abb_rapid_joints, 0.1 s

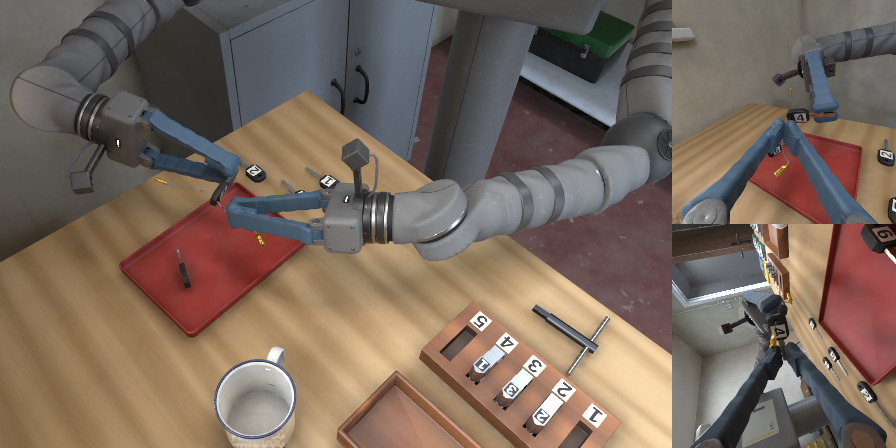R joints 58 50 -50 59 -76 113 -34, 584 -284 1027, -7 97 -25, -4 -25 -97, 6. L joints 59 4 -61 64 -75 38 -95, 641 -241 1020, 18 -97 -14, -93 -13 -34, 0. Camera 1046 7 1586, -59 -18 -78, -32 95 3
T_ROB_R: MoveAbsJ [57.8,49.7,-50.4,58.6,-75.6,113.0,-33.7], vmax, fine, tool0;
T_ROB_R: g_MoveTo 5.9;
T_ROB_L: MoveAbsJ [58.6,3.8,-61.2,63.9,-75.4,38.4,-94.7], vmax, fine, tool0;
T_ROB_L: g_MoveTo 0.0;

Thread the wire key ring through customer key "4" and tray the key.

T_ROB_R: MoveAbsJ [57.1,50.0,-50.3,59.3,-75.4,112.2,-33.1], vmax, fine, tool0;
T_ROB_R: g_MoveTo 0.0;
T_ROB_L: MoveAbsJ [58.7,4.0,-61.7,63.9,-75.8,38.6,-94.7], vmax, fine, tool0;
T_ROB_L: g_MoveTo 0.1;
